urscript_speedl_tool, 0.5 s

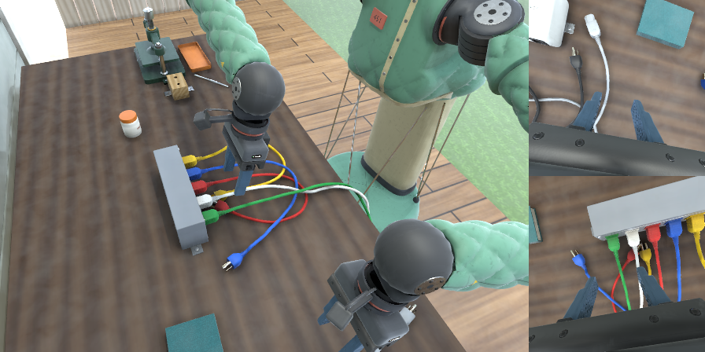R -54 562 504, -24 97 -9, -37 0 93, 60. L 116 585 199, -31 94 -12, -38 0 93, 46. Camera 712, 1 74 67, 100 -1 0

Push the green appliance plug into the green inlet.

halt
